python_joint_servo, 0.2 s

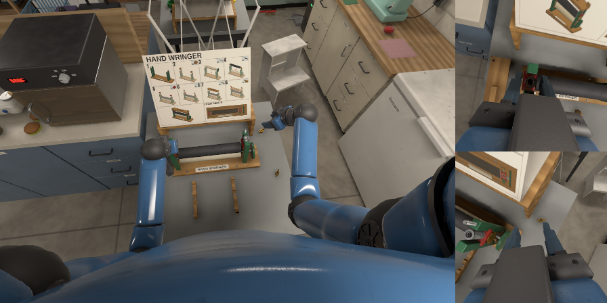R joints 14 12 93 25 -78 -54, 610 -255 205, 51 29 -81, 61 -78 11, 49. L joints -6 -2 108 -3 -73 6, 543 178 190, 55 0 -84, 0 -100 0, 39. Torso joints 823. Base. Head -7 62. Camera 94 -8 930, 47 -6 -88, -12 -99 0
right.servo_j([0.245, 0.210, 1.619, 0.431, -1.362, -0.936])
right.gripper.move(0.049)
left.servo_j([-0.107, -0.027, 1.884, -0.058, -1.280, 0.103])
left.gripper.move(0.039)
torso.move(0.823)
base.move(0.000, 0.000, 0.000)
head.move(-0.120, 1.077)

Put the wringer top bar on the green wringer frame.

left.servo_j([-0.107, -0.030, 1.894, -0.058, -1.288, 0.103])
